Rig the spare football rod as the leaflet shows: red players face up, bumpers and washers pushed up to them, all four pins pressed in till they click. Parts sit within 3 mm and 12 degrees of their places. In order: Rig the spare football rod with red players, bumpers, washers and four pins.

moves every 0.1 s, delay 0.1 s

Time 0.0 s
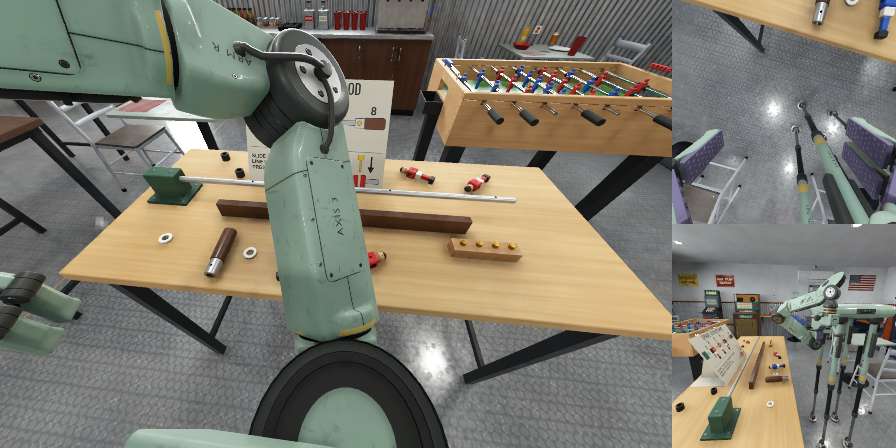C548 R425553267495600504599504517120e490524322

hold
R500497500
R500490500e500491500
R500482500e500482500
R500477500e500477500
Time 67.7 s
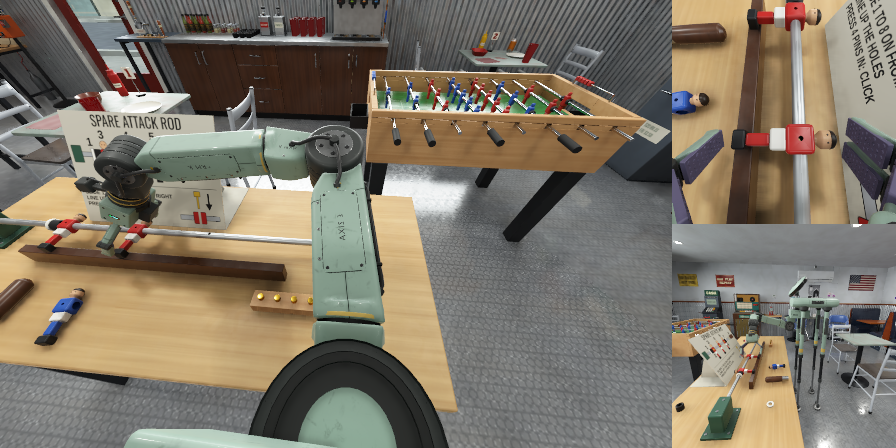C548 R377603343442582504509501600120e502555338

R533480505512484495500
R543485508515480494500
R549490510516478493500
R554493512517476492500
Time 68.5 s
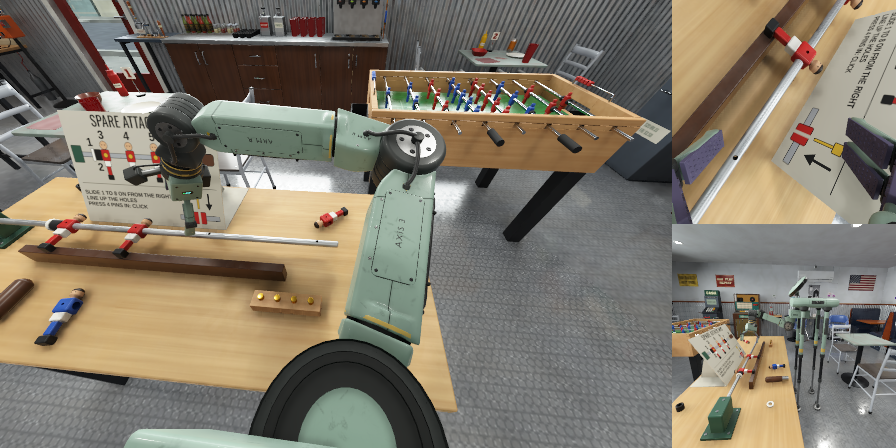C548 R414593350453588510452465580120e530550333

R556501512514476491500
R557502513514476491500
R556502513513476490500
R555503512512475490500
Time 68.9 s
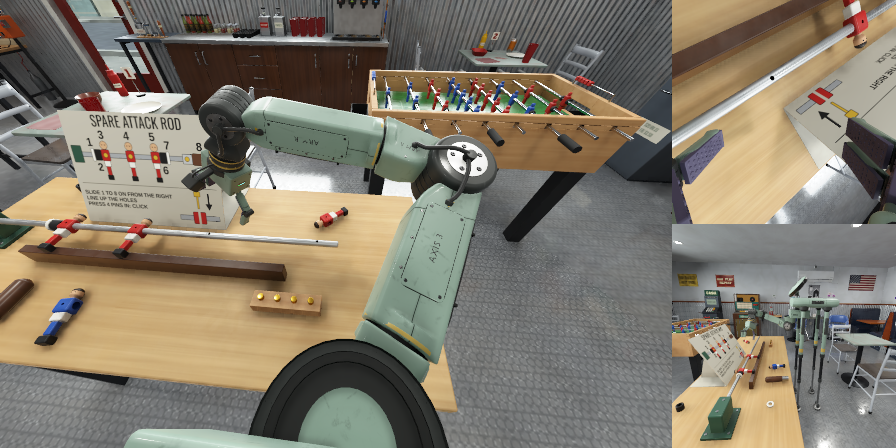C548 R437593355460591514424459550120e546553326

R556504513512475490500
R556505513512475490500
R556506513511475489500
R554507512510475489500
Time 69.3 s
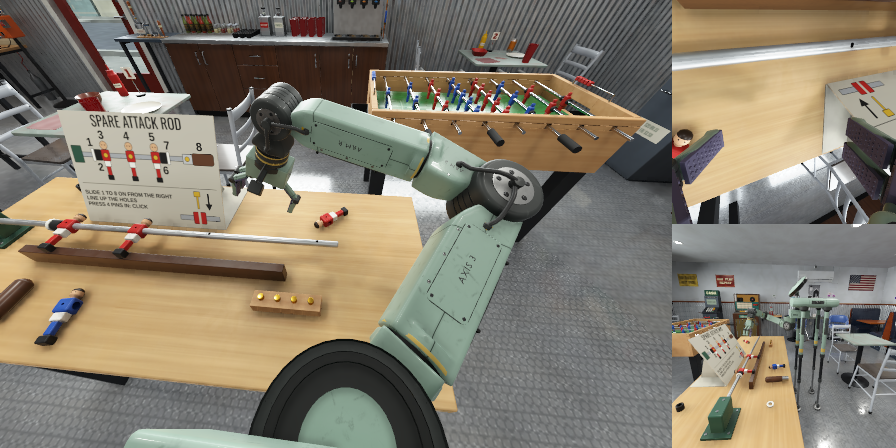C548 R461595360467593517407465512120e561558318

R553508512510475489500
R552509512510475489500
R550511512509475489500
R549513512509475488500
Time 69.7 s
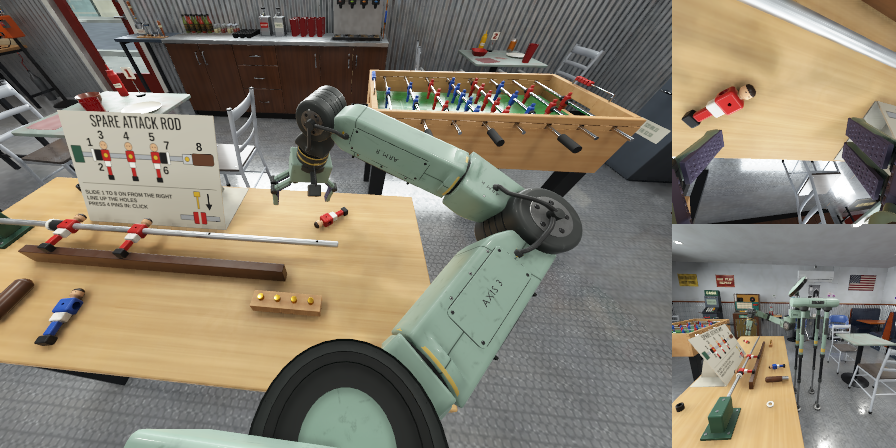C548 R483598365475595520406480473120e572564309

R541516510508477489500
R530519508506480490500
R518516505504485493500
R508508503
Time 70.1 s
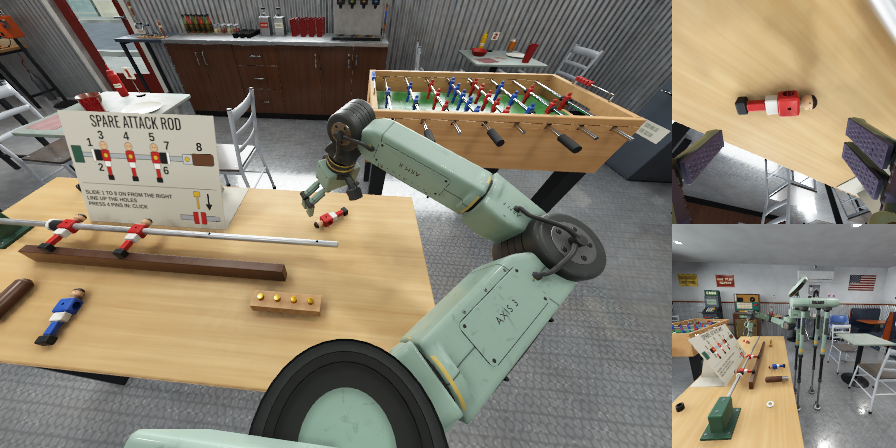C548 R498605369481596523418497443120e578569302

hold
hold
R499500500500500499500
hold
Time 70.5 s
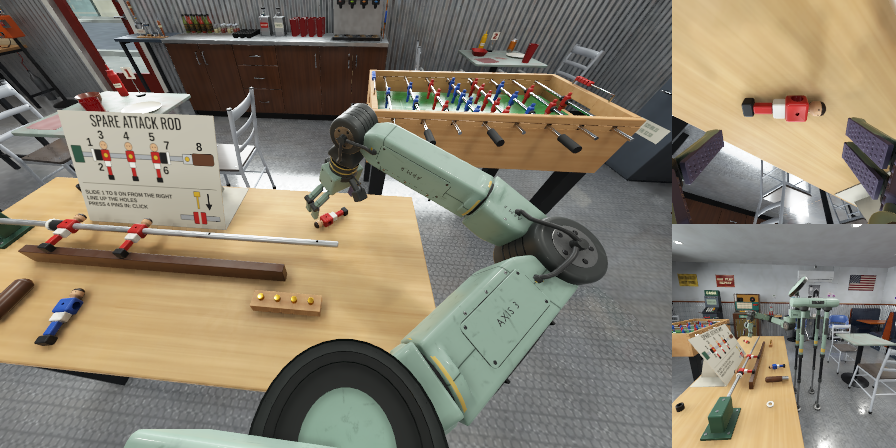C548 R499606369482596523420499441120e579570301

R499506500
R499516501501501500500
R498524501
R498526502
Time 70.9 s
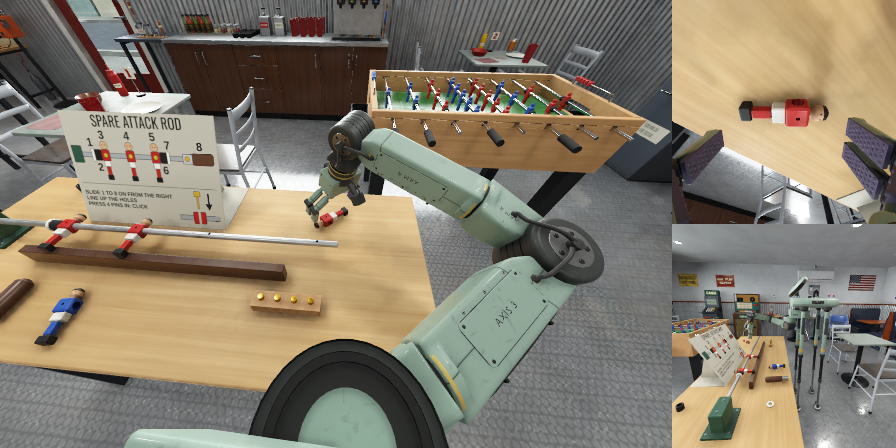C548 R499610369483596524419500441120e579571301

R499524502
R499522501
R500517500
R499510500
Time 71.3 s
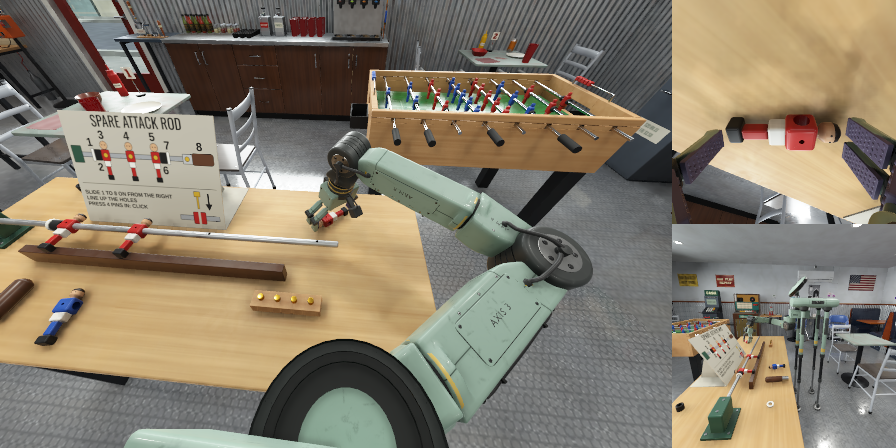C548 R498620370483596524419500441120e579576301

R500504500
R500501500
hold
R500500500500500500480
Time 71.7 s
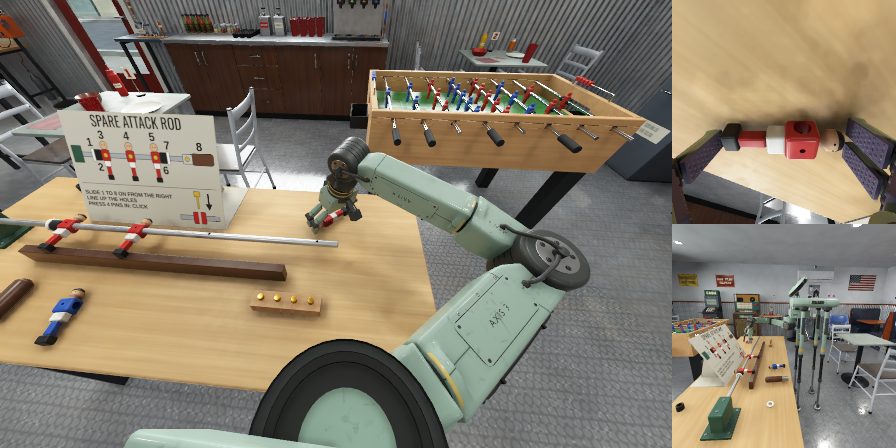C548 R498622370483596524419500441120e579578301

hold
hold
hold
hold
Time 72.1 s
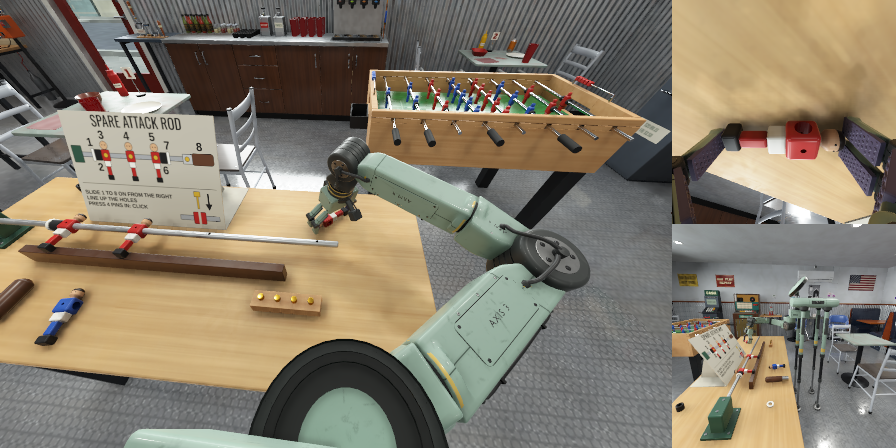C548 R498622370483596524419500441115e579578301

hold
hold
hold
R501487499499504500500
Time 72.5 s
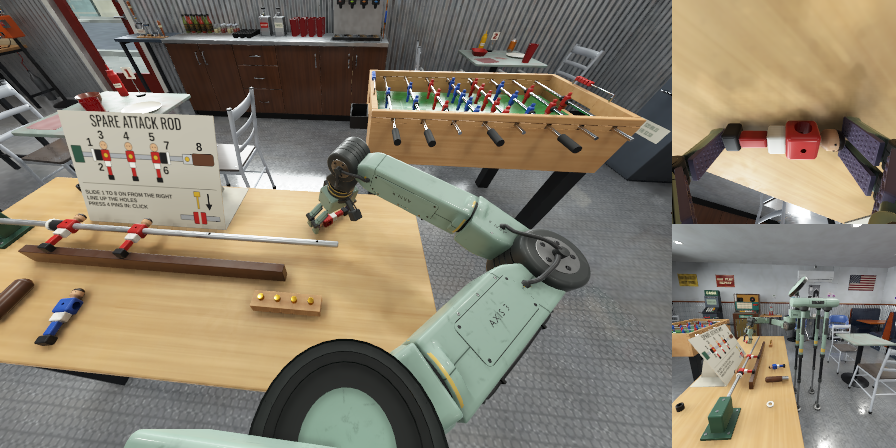C548 R498622370483596524419500441114e579578301

R502475497497509500500
R504468493495517500500
R507469488494524500500
R509472484493528500500
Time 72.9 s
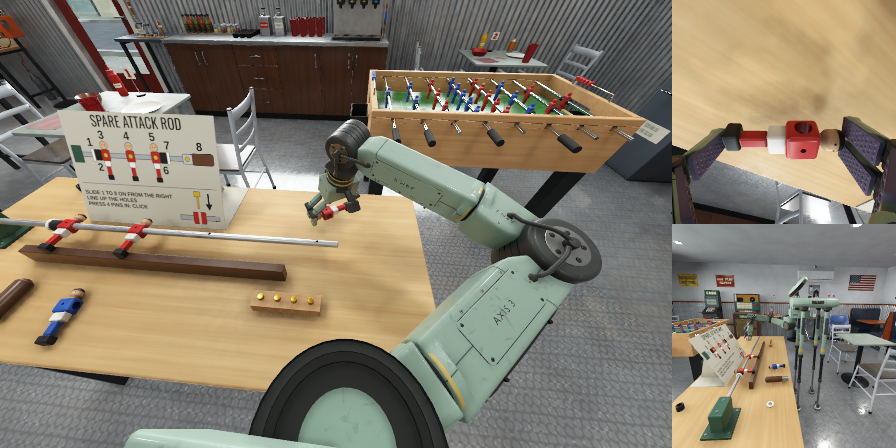C548 R500612368487597522410498456114e579572301

R509476483493528500500
R509479483494527500500
R509482482495528499500
R510485481495529499500
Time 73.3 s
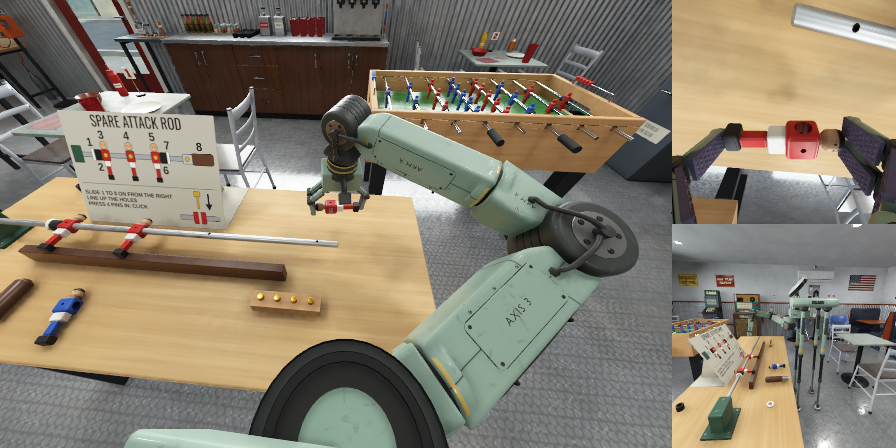C548 R503602361495598518400495495114e578562299

R510487481495529498500
R510490482496528498500
R509493482497528498500
R509496481498529498500
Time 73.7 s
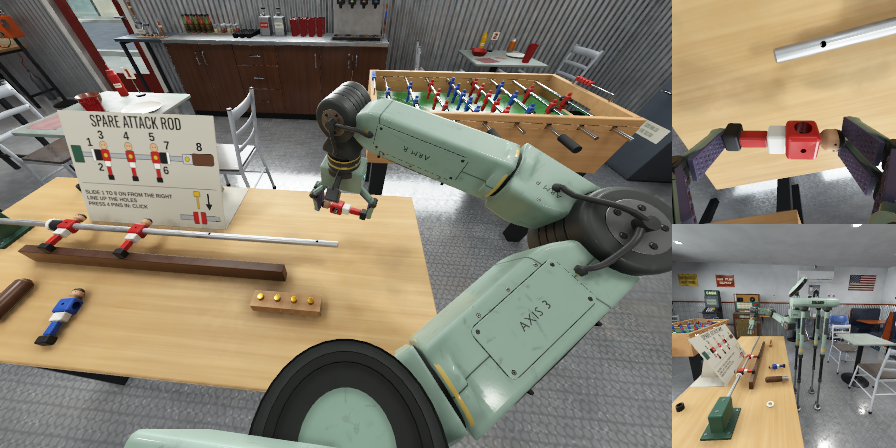C548 R508597353504599512407499537114e578553295

R508498481498528497500
R508501481499528497500
R508504482500528497500
R507507481500529496500
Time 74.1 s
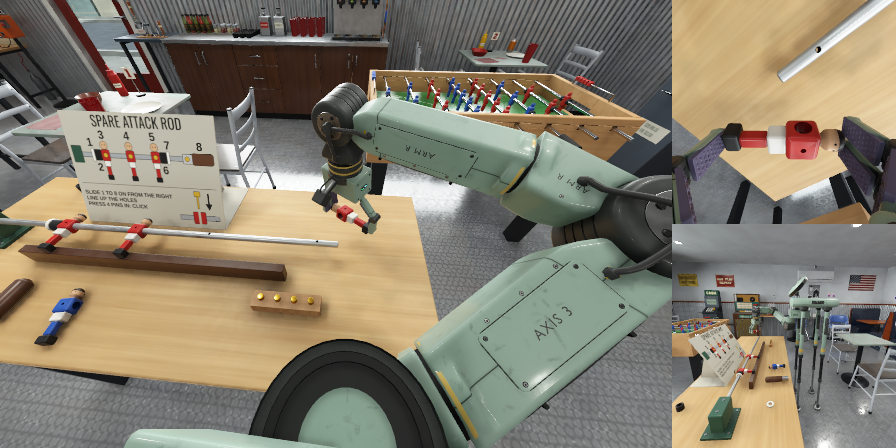C548 R511597345512599508430503571114e578545290

R506509482500528496500e497489494
R505512482501528496500e500501500
R504514483502528495500e501504503
R502516484503528495500
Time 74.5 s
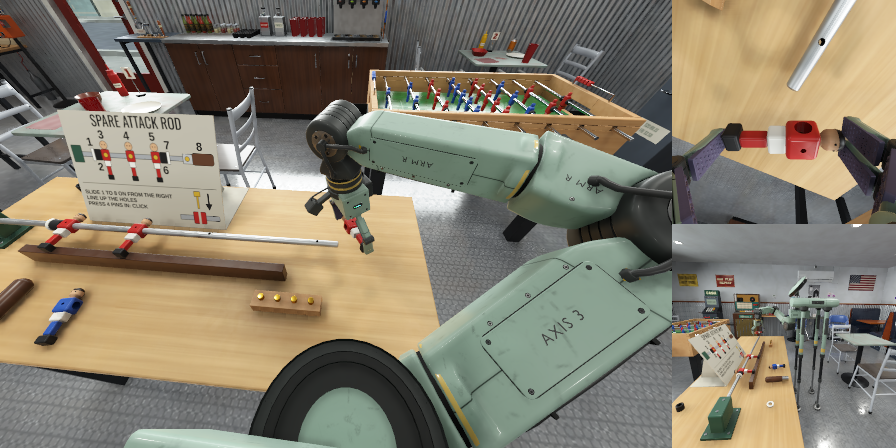C548 R513601337519598503464505593114e578542287

R499518485503528494500e496499507
R495519488503525495500e495507515
R491518492503521496500e492505518
R493511496502512497500
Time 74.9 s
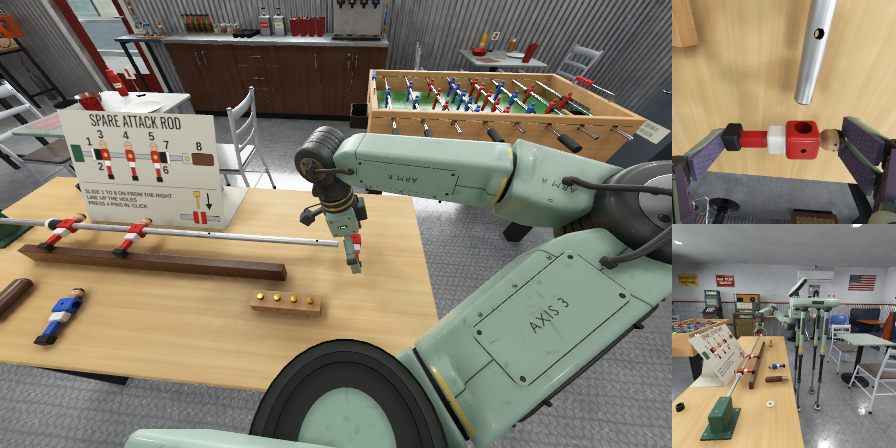C548 R512609332527596498502502600114e576542291

R497504498501504499500
hold
hold
R494499501498500500500
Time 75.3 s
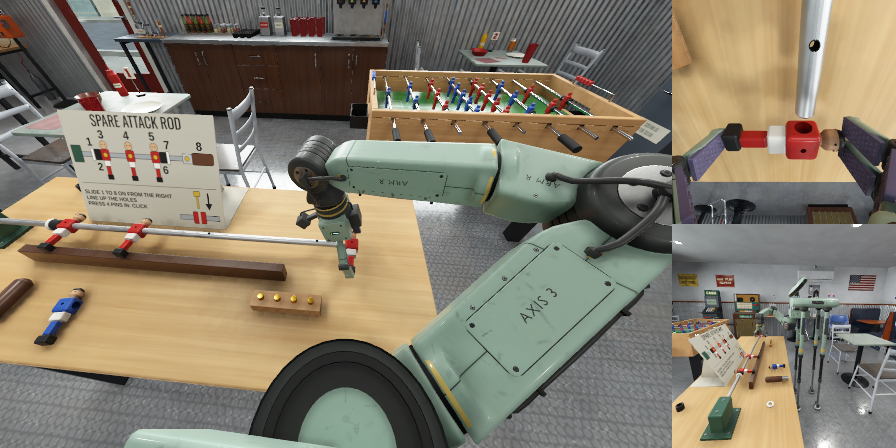C548 R511611331529596497509500600114e574542294

R489498501496500500500
R488498501
R490499501
R489500500
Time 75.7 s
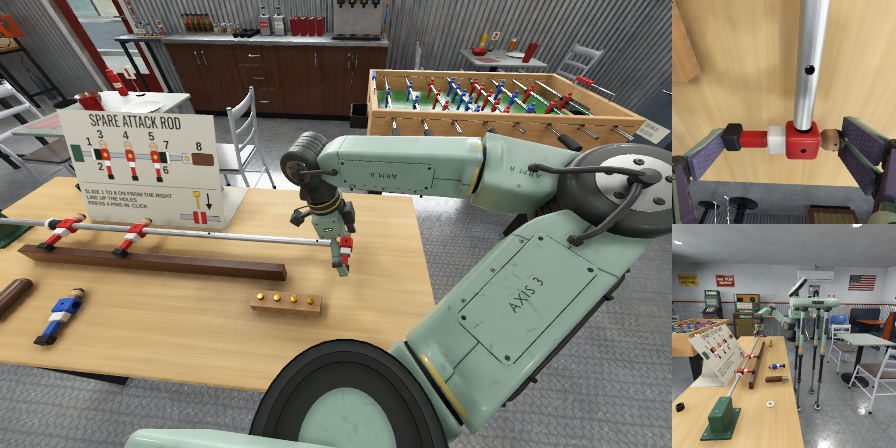C548 R507610331529596494509504600114e572541297

R488500501
R491500501
hold
hold
